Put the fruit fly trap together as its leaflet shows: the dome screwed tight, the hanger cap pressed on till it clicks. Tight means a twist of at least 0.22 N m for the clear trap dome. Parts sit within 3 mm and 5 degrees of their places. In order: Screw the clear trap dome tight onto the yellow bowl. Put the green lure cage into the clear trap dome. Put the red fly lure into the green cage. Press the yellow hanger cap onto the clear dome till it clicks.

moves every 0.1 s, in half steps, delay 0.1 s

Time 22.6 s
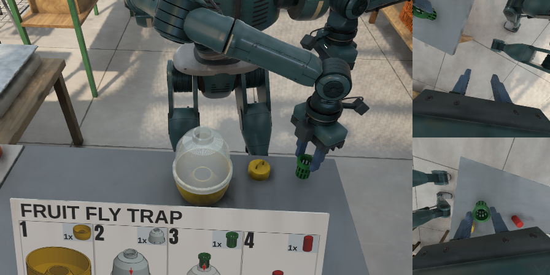C544 R554643377500600499545499411039e483570397 L571628422500600500478500598046e638565454

R434428496 Le496492501
R432430496
R428430495 L497498496
R428434495 L492498477
R426436495 L485496450
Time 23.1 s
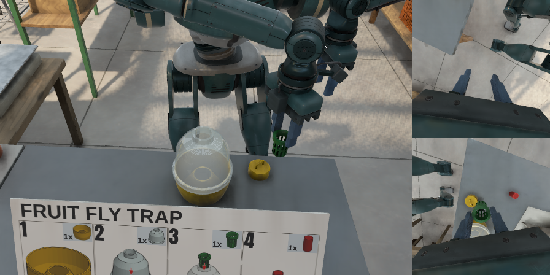C544 R536623375501600499545499411039e465556397 L571628422500600500478500598046e638564455

R424440494 L479500427
R424440494 L474504411
R422444494 L473508405e451488434
R420448494 L473510405
R416458495 L471510406
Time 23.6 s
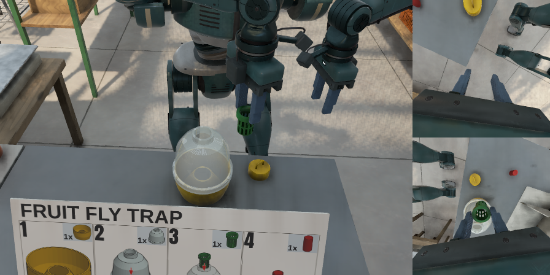C544 R516607374501600499545499411039e445548401 L565628403500600500478500598046e629561440

R420470494 L470512404
R438496495502500502500 L472514403
R461518497 L473514405
R481526497 L473516405
R494522499 L473518405e434516451
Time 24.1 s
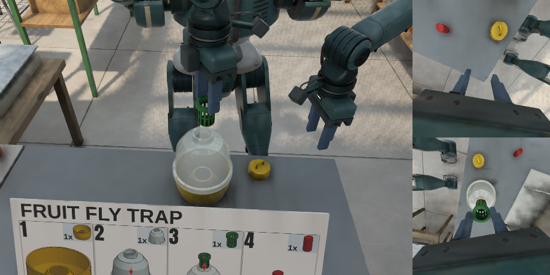C544 R498603372500600500546500411039e430548405 L557632377500600501478499598046e614564424

R500516500 L473520405
R500512500 L473524405
L476528411
L477532419
L482532436
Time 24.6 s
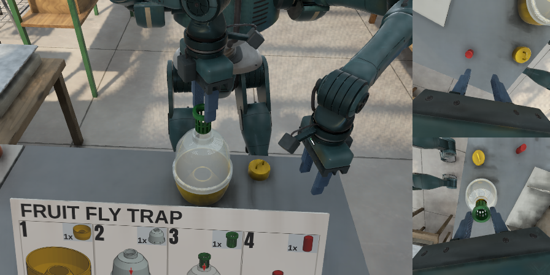C544 R497606372500600500546500411039e429549405 L550637353500600501478499598046e595571411

L488532457
L496526478
L499522492
L502516498
L500512500
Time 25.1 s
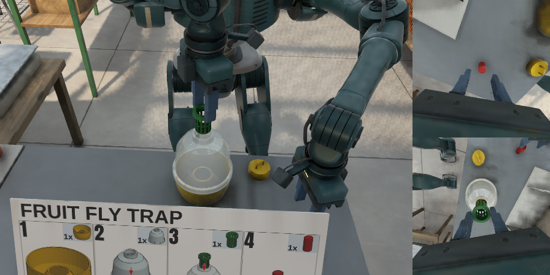C544 R497606372500600500546500411039e429549405 L548645343500600500478500598046e584579407

hold
hold
hold
R502510500 L500506502500500500491
R504518499 L501510504
R502524500 L503514506
